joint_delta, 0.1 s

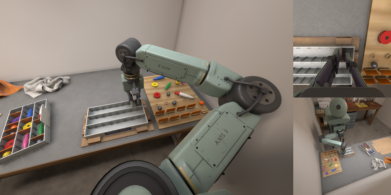R joints 72 104 -72 122 -68 97 -126, 603 -53 858, 0 0 -100, 0 -100 0, 16. Torso joints 531. Base. Head -14 46. Camera 234 -20 1262, 67 -17 -72, -24 -97 0

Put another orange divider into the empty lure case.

R500504507496507505499500 B500500500 E500500
